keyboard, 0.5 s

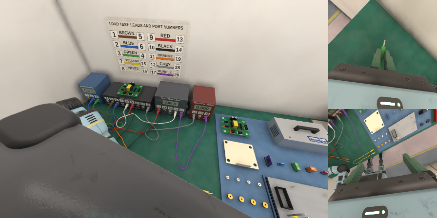R 339 123 117, 0 100 0, 89 0 -46, 110. L -488 551 326, -49 86 -14, -29 -1 96, 11. Base. Head 28 47. Camera 616, 0 73 68, 100 0 0

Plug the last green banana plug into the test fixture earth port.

L> d24 r5 w61 e32 x11
